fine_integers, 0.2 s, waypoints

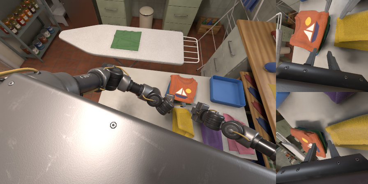R 472 -214 869, 53 31 -79, -83 2 -55, 37. L 464 -82 870, 56 -23 -79, -83 -12 -55, 35. Base. Camera 108 22 1620, 41 16 -90, 36 -93 0
47156,-21361,86933,-18331,16981,-2493,3734,46413,-8157,87038,-20116,19131,-8802,3503,0,0,0

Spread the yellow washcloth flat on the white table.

46187,-22190,88605,-18099,18001,-2134,3985,45258,-7412,88769,-21147,18715,-8241,3503,-4,0,-2
